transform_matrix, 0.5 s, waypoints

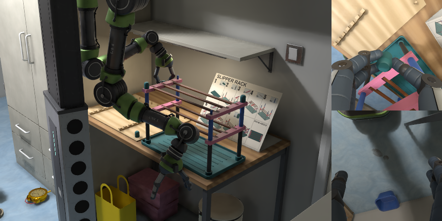R 152 -407 79, 0 0 -100, 100 0 0, 126, tips 0 -75 146, 12 74 147, -12 74 147. L 451 238 260, 1 -1 -100, 84 -54 1, 11, tips 0 14 144, 12 -15 146, -12 -14 146. Base. Camera -502 -1652 1007, 42 82 -39, 89 -45 0
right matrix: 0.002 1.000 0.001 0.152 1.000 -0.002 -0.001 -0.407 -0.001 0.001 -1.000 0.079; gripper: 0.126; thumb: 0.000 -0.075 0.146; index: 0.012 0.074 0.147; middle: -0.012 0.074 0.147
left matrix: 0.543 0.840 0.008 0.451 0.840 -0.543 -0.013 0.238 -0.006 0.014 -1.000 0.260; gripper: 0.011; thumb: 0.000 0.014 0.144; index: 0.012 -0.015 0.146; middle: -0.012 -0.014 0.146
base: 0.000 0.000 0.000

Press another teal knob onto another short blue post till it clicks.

right matrix: 0.002 1.000 0.000 0.153 1.000 -0.002 0.000 -0.407 0.000 0.000 -1.000 0.079
left matrix: 0.502 0.865 0.001 0.472 0.865 -0.502 -0.006 0.185 -0.005 0.004 -1.000 0.351; gripper: 0.000; thumb: 0.000 -0.008 0.133; index: 0.012 0.005 0.137; middle: -0.012 0.006 0.137
